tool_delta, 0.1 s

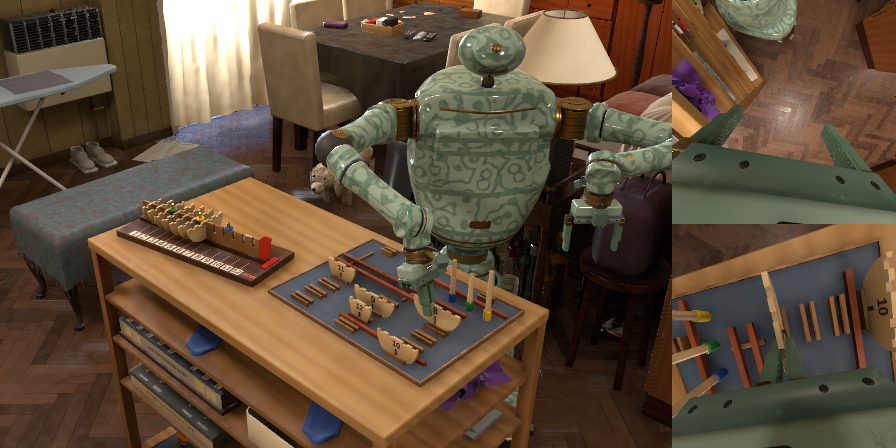R 205 957 1400, 20 96 -21, -73 0 -68, 6. L 632 921 1625, 0 100 0, 100 0 0, 110. Base. Camera 1016, 0 47 88, 100 1 0

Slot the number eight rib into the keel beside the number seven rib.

R486505462498500505494 L500500500 B500500500
